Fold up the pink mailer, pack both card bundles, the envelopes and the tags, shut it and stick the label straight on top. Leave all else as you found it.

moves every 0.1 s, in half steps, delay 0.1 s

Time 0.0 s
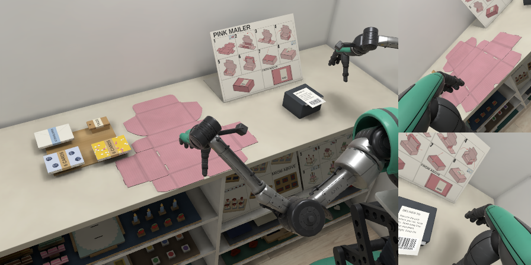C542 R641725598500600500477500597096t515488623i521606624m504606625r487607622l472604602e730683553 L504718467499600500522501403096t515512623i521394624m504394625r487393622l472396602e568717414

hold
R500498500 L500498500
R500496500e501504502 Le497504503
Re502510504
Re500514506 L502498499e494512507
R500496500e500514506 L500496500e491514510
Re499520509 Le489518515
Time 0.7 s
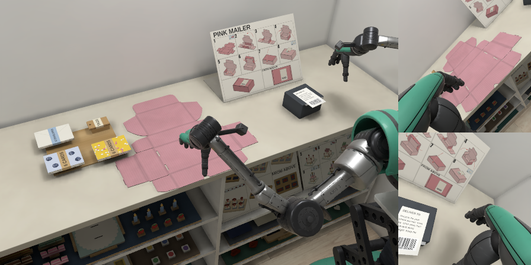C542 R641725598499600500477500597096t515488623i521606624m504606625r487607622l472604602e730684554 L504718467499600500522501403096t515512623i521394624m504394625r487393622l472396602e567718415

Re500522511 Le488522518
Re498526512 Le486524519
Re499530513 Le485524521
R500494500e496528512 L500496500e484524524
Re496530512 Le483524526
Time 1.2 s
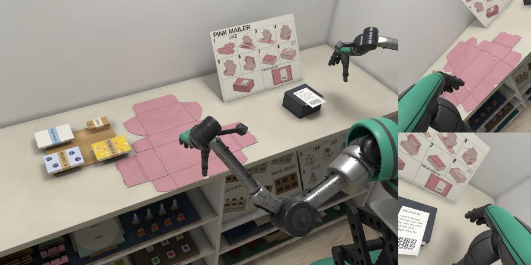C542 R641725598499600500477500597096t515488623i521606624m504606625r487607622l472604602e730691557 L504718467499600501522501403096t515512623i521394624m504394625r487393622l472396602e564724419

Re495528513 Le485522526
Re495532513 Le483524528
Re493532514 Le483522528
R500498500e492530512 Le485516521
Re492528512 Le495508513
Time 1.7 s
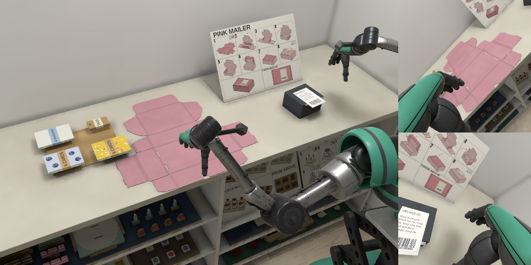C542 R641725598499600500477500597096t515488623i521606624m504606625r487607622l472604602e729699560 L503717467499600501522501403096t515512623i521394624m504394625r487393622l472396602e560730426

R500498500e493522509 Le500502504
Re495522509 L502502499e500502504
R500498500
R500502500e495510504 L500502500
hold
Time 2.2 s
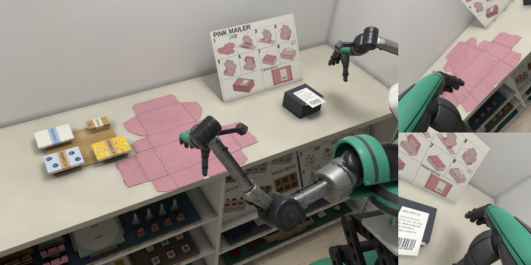C542 R641725598500600500477500597096t515488623i521606624m504606625r487607622l472604602e727705563 L504718467500600500522500403096t515512623i521394624m504394625r487393622l472396602e559731429

hold
hold
hold
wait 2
B500501500
B498505501
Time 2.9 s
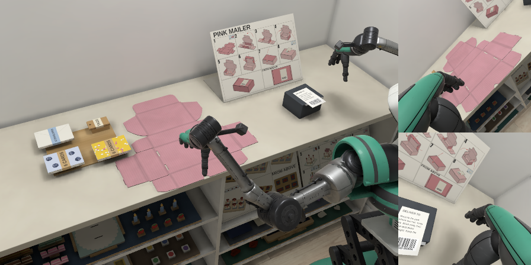C542 R641725598500600500477500597096t515488623i521606624m504606625r487607622l472604602e727705563 L504718467500600500522501403096t515512623i521394624m504394625r487393622l472396602e559732429

B497510503
B495515504
B493519505
B492524506
B491528507
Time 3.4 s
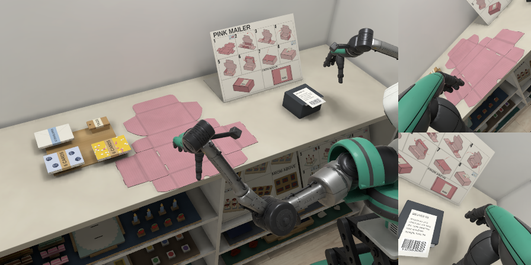C542 R634725594500600500476500597096t515488623i521606624m504606625r487607622l472604602e720705560 L498718462499600500523500403096t515512623i521394624m504394625r487393622l472396602e553732424

B489532508
B488535510
B487539511
B485542511
B484545511
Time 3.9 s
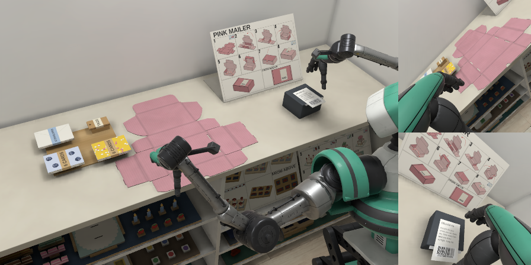C542 R614725583500600500472500596096t515488623i521606624m504606625r487607622l472604602e701705552 L483718446499600500527501404096t515512623i521394624m504394625r487393622l472396602e539732411

B484547512
B483550513
B483551514
B482552514
B482552514
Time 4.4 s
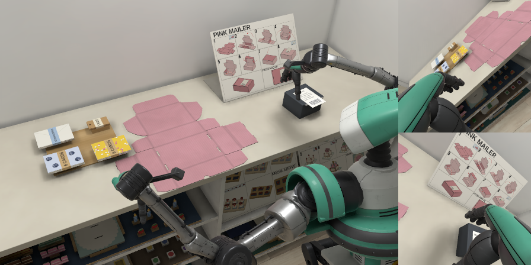C542 R585725565500600500468500595096t515488623i521606624m504606625r487607622l472604602e674706538 L460718423499600500531500405096t515512623i521394624m504394625r487393622l472396602e519732390

B482553513
B482553514
B482552514
B482551513
B483549513
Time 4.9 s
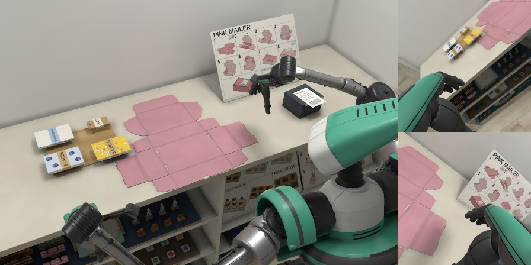C542 R555725544500600500463500593096t515488623i521606624m504606625r487607622l472604602e645706522 L437718395500600500536500407096t515512623i521394624m504394625r487393622l472396602e497732365

B484547512
B485545512
B485543511
B487539511
B488535509
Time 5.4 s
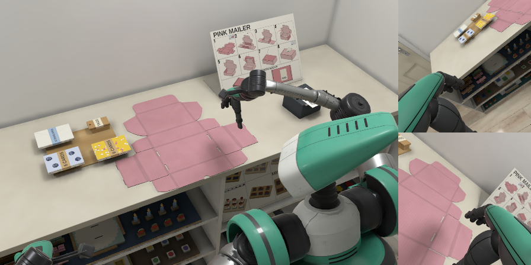C542 R529725524500600500459500591096t515488623i521606624m504606625r487607622l472604602e620706506 L418718370500600500540500408096t515512623i521394624m504394625r487393622l472396602e480732343

B489532508
B490528507
B492524507
B494519505
B495515504
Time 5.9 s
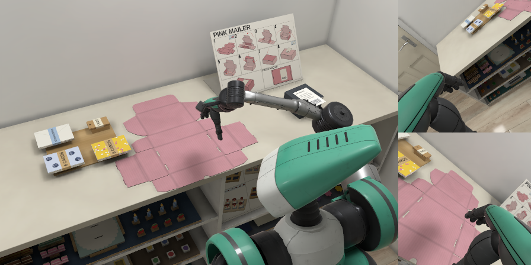C542 R512725510500600500456500590096t515488623i521606624m504606625r487607622l472604602e604706495 L407718353500600500543501410096t515512623i521394624m504394625r487393622l472396602e469732328

B497510503
hold
hold
hold
hold
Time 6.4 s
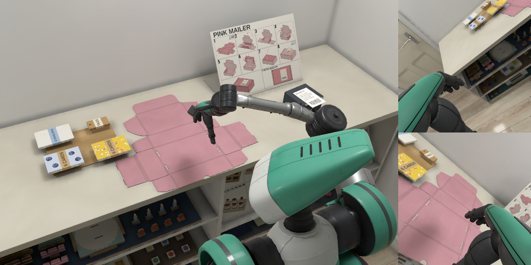C542 R508725507500600500456500590096t515488623i521606624m504606625r487607622l472604602e600706492 L403718349500600500543501410096t515512623i521394624m504394625r487393622l472396602e466732324

hold
hold
hold
hold
hold
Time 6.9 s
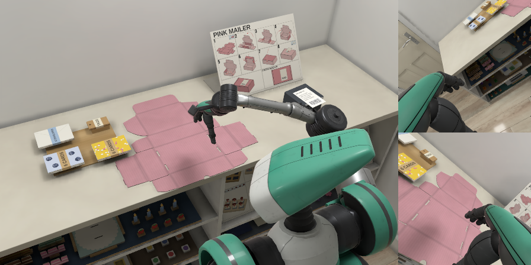C542 R508725507500600500456500590096t515488623i521606624m504606625r487607622l472604602e600706492 L403718349499600500543500410096t515512623i521394624m504394625r487393622l472396602e466732324

R498502496496500502500
R496506491491502504500
R495512487486504508500e505502502
R491518482480504510500e510502503
R490520476473506513500e509510505
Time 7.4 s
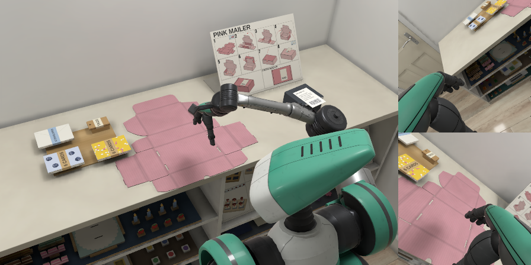C542 R507727505497600494457504590096t515488623i521606624m504606625r487607622l472604602e600706492 L404718349499600500543500410096t515512623i521394624m504394625r487393622l472396602e466732324

R487522469465508514500e505516507
R486522465459512517500e505516507
R484520461453514517500e509516507
R483514453447518517500e511516506
R483514448440522518500e512520508
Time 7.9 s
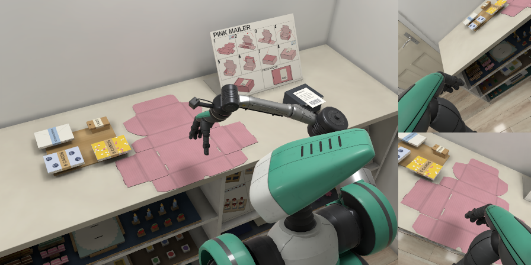C542 R503732495482591463463528588096t515488623i521606624m504606625r487607622l472604602e603709494 L403718349499600500543501410096t515512623i521394624m504394625r487393622l472396602e466732324

R483504447434526518500e516522508
R483498448424530516500e515526509
R484484450417532512500e518526508
R484476457411536508500e518528508
R486464465405540504500e518528508
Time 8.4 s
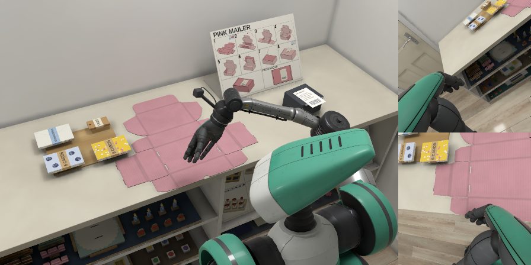C542 R497731480457549425475574563096t515488623i521606624m504606625r487607622l472604602e606715496 L404718349500600500543500410096t515512623i521394624m504394625r487393622l472396602e466732324

R486456477398542498500e520528507
R488448492391542493500e522530506
R489444509385540489500e524532505
R492442527381540484500e526534505
R493438546376538482500e525532503
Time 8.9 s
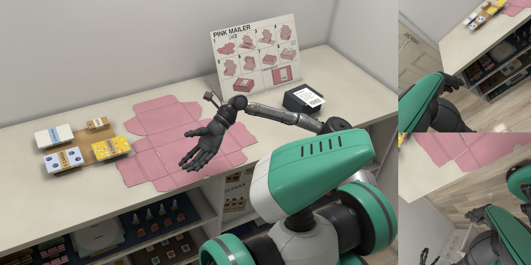C542 R492716476427479435488598482096t515488623i521606624m504606625r487607622l472604602e612723498 L404718349500600500543501410096t515512623i521394624m504394625r487393622l472396602e466732324

R493436563371536479500e524528501
R493438578366534479500e520524501
R492438592362532481500e520518501
R493440600361530481500e517508500
R494446595363528482500e513500499
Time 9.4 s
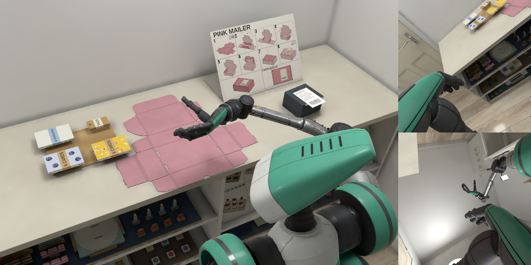C542 R489699496409459508482523404096t515488623i521606624m504606625r487607622l472604602e618729498 L404718349499600500543501410096t515512623i521394624m504394625r487393622l472396602e466732324

R497454583370528484500e511492500
R500470569379526484500
R503486555390524484500
R508500546398522483500
R515516537406524480500
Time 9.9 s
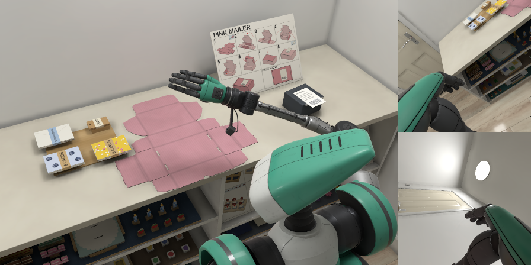C542 R489691519414513549457429444096t515488623i521606624m504606625r487607622l472604602e620726498 L404718349499600500543501410096t515512623i521394624m504394625r487393622l472396602e466732324

R524532533414528479500
R533548534422530478500
R544558538431532474500
R553566539440534470500
R562570535447536470500
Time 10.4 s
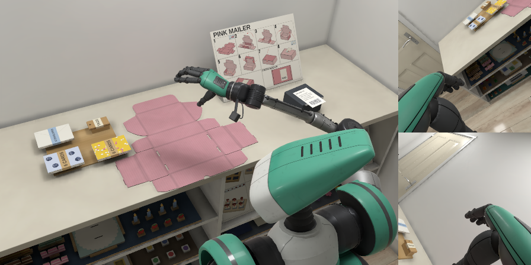C542 R496704528433564538437424518096t515488623i521606624m504606625r487607622l472604602e622723498 L404718349500600500543500410096t515512623i521394624m504394625r487393622l472396602e466732324

R570572534455536469500
R578570533461536468500e514504498
R580568528463534468500e513508499
R581564523467530468500e513506499
R578556518471528471500e514504498
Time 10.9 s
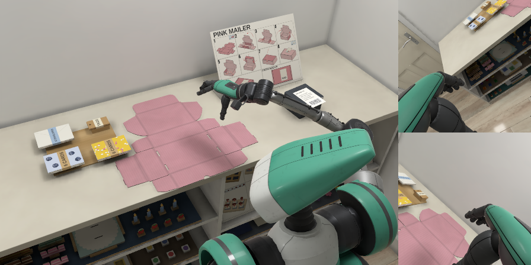C542 R517724536465591522435460565096t515488623i521606624m504606625r487607622l472604602e627724497 L404718349499600500543501410096t515512623i521394624m504394625r487393622l472396602e466732324

R574548511473526472500e510504498
R569542506478524472500e510502498
R564536502481520475500e508502499
R556530501483516479500e508504499
R547522498484514483500e504502498
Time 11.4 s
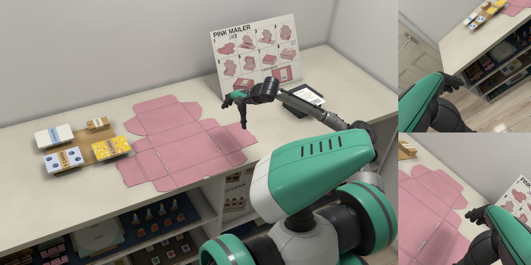C542 R537737538491600504447492584096t515488623i521606624m504606625r487607622l472604602e631725497 L404718349499600500543501410096t515512623i521394624m504394625r487393622l472396602e465732324

R538516498488512486500
R529512497492508490500
R521508498494504491500
R510504498496502495500
hold
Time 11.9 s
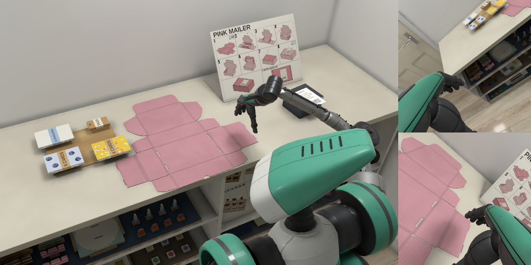C542 R547741537502600494454506589096t515488623i521606624m504606625r487607622l472604602e632725496 L404718349499600500543500410096t515512623i521394624m504394625r487393622l472396602e466732324

R500500500
hold
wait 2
L501500502501502502500
L498498505500506504500
L496498510500510506500
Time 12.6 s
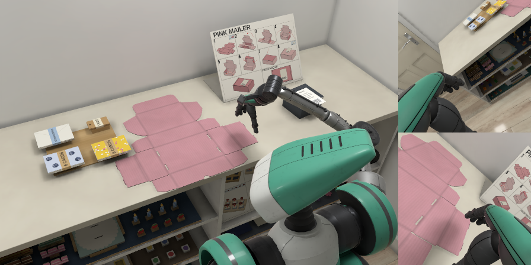C542 R547742537503600494455507589096t515488623i521606624m504606625r487607622l472604602e632725496 L404718349499600500542501409096t515512623i521394624m504394625r487393622l472396602e466732324

L494498517500514511500
L495498524500520515500
L494496528499526520500e486512514
L491494536500530522500e485510517
L490490545500536526500e485508517
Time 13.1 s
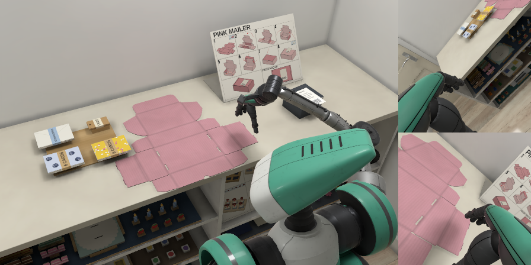C542 R547742537503600494455507589096t515488623i521606624m504606625r487607622l472604602e632725496 L401717355485599501525505403096t515512623i521394624m504394625r487393622l472396602e464733326

L491488551499538530500e485508517
L491484558502538532500e485508517
L494486559505530524500e483510518
L496488558507518512500e482508520
Re498504501 L498496553509502496500e484510524
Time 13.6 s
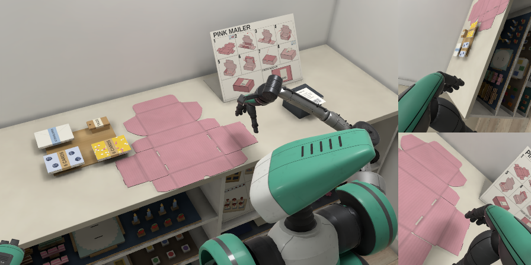C542 R547741537503600494455507589096t515488623i521606624m504606625r487607622l472604602e632725496 L398713370464593511493509401096t515512623i521394624m504394625r487393622l472396602e460735330

L500500548513486479500e483508526
L501500545515474468500e484504524
L502502542516466459500e486506523
L504498546516462455500e484500524
L503492550515460453500e485498526
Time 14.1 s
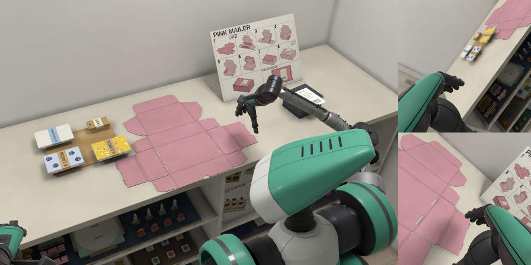C542 R547742537503600494455507589096t515488623i521606624m504606625r487607622l472604602e632726496 L399714383485597518516520403096t515512623i521394624m504394625r487393622l472396602e456737337

L504486548513458452500e486496525
L504480548513456452500e486492525
L503476549513454452500e486488525
L502468547515452453500e489488522
L500466543515450451500e491486521
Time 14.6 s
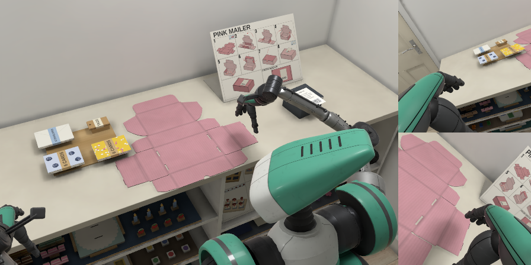C542 R547742537503600494455507589096t515488623i521606624m504606625r487607622l472604602e632726496 L401709396519593530560514421096t515512623i521394624m504394625r487393622l472396602e452735343

Re500500500 L499462539515448451500e490482519
L497460534515444451500e493478516
Re502498499 L494460528515444453500e494482511
Re500502500 L494474522514450455500e496492510
L496490521514460460500e496504512
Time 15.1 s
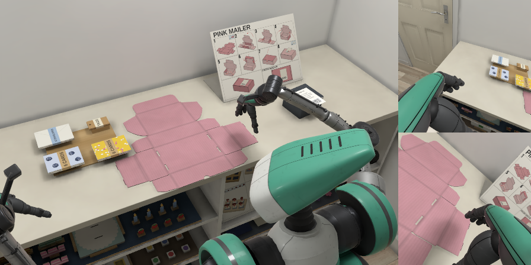C542 R547742537503600494455507589096t515488623i521606624m504606625r487607622l472604602e632726496 L401698407536574556590487459096t515512623i521394624m504394625r487393622l472396602e449730348

L502508525513472464500e492520518
L508520536509484468500e491530530
L518522549505496476500e488524535
L528526569498510490500e489522541
L540528587491524506500e488516546
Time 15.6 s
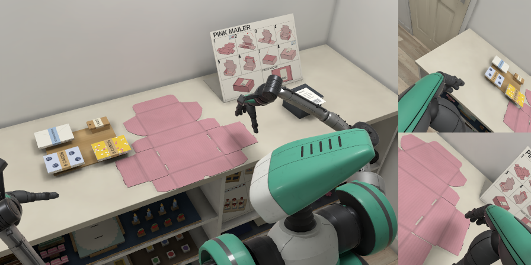C542 R547741537503600494455507589096t515488623i521606624m504606625r487607622l472604602e632726496 L403701417544558568589464473096t515512623i521394624m504394625r487393622l472396602e447734354

L551528598488534518500e488510550
L560526599486538525500e490508549
L567520596486542529500e493504551
L572516592488542533500e493498552
L577510587489542532500e495494552
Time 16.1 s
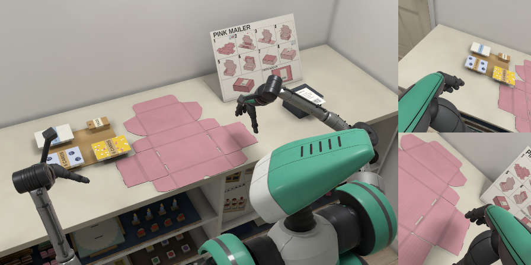C542 R547741537503600494455507589096t515488623i521606624m504606625r487607622l472604602e632726496 L418709441549575544582476448096t515512623i521394624m504394625r487393622l472396602e445737367

L579510582489542532500e496488549
L580508575489540532500e498484542
L579506567489536532500e500480541
L577506557489532531500e501478539
L574510550490528528500e502478532
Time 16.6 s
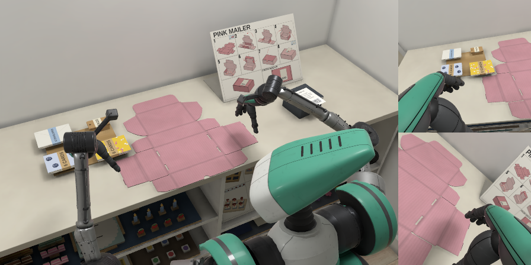C542 R547742537503600494455507589096t515488623i521606624m504606625r487607622l472604602e632726496 L439712460535592519564491424096t515512623i521394624m504394625r487393622l472396602e444733379

L569516543490522523500e502480527
L560518536490516519500e503480523
L555520529490512517500e502480516
L551520525491510515500e502480516
L545520520491508515500e503484518
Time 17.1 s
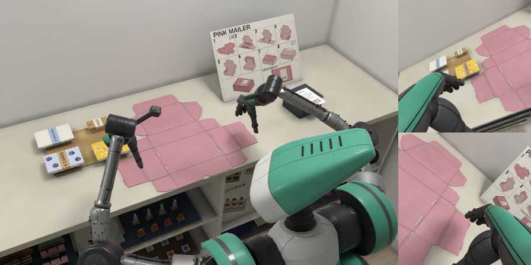C542 R547742537503600494455507589096t515488623i521606624m504606625r487607622l472604602e632726496 L455717470518598504552494415096t515512623i521394624m504394625r487393622l472396602e444727387

L539520516492508512500e503484514
L533516512494508511500e503482507
L529516508494506511500e502484506
L524514505495504509500e503486507
L519512505496504506500e502490506
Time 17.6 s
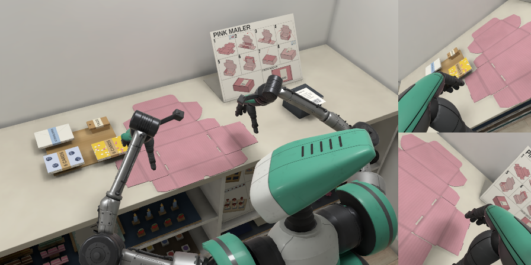C542 R547742537503600494455507589096t515488623i521606624m504606625r487607622l472604602e632726496 L464722473507600496547494412096t515512623i521394624m504394625r487393622l472396602e445723390

L515510505496504506500
L510506503
L505502502499502503500
hold
L501500497
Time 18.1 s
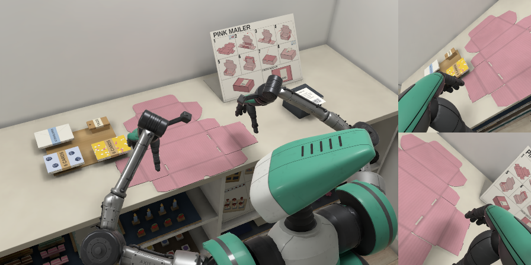C542 R547742537503600493455507589096t515488623i521606624m504606625r487607622l472604602e632726496 L466724475503600494545493411096t515512623i521394624m504394625r487393622l472396602e446722392

hold
hold
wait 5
R492518512497500499500 L509526529497500499500
R485536526497500497500 L518554560
R479546534494500496500 L524570579495500498500e513514553
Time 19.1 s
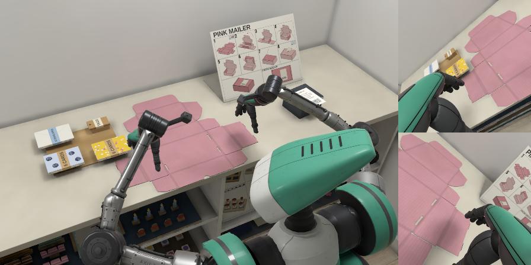C542 R547743538503600493455508589096t515488623i521606624m504606625r487607622l472604602e631726496 L467726476504600493545493411096t515512623i521394624m504394625r487393622l472396602e446722393

R480544536494502496500 L523570577
R481538534495502498500 L522566575497498499500
R482532531497500499500 L521564573497500499500
R485528532e477502501 L519562572497500499500
R486528534e477498503 L514560572497500499500
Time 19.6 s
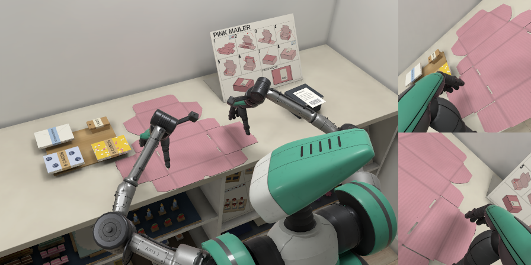C542 R541754547506599488456514589096t515488623i521606624m504606625r487607622l472604602e623729498 L473744496505599489545488411096t515512623i521394624m504394625r487393622l472396602e451727408

R486522534 L507554571
R486522534 L500550569
R486518534 L493540568
R489516531 L488534561
R493510520 L492520538
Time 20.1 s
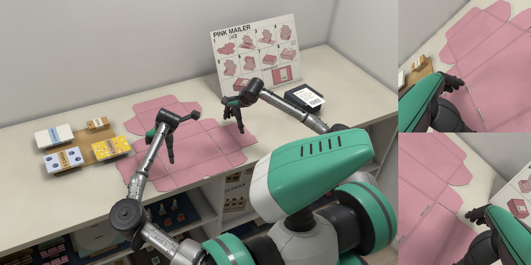C542 R537760556506599488456514588096t515488623i521606624m504606625r487607622l472604602e616730498 L474758515506599487544485412096t515512623i521394624m504394625r487393622l472396602e459731421

hold
hold
hold
hold
hold
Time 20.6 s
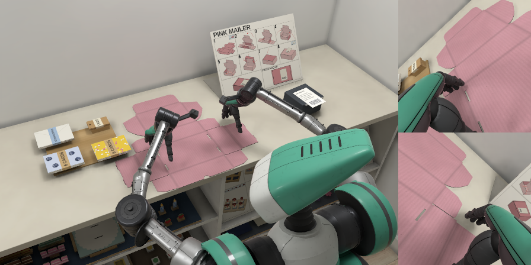C542 R536761559506599488456514589096t515488623i521606624m504606625r487607622l472604602e614730498 L473760520506599487545486412096t515512623i521394624m504394625r487393622l472396602e461731424

R500506500 L497506499
R497518497 L494518496
R497528497 L491528495
R497528497 L492528497
R499522498 L496524500
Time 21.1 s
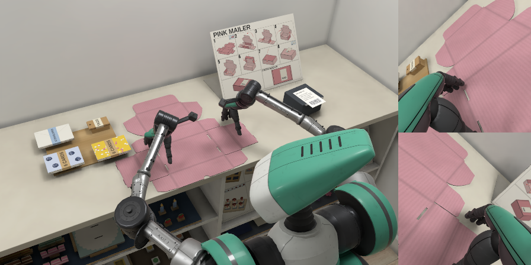C542 R536765559506599488456514589096t515488623i521606624m504606625r487607622l472604602e614732498 L472764519506599487545486412096t515512623i521394624m504394625r487393622l472396602e460733423

R499520498 L499520498
R499516498 L501516497
L500512500
R500508500 L498508501
L498506501497500497500
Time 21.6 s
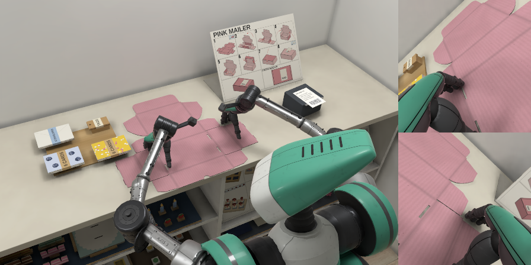C542 R536768558506599489456512589096t515488623i521606624m503607625r487607622l472604602e615734498 L471768519505599489545488411096t515512623i521394624m504393625r487393622l472396602e460735422

L500506500m500501501
hold
Rm501499501
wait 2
R501506497m501499501
R503506490 L500506500
R505504487 L504504498m501502501
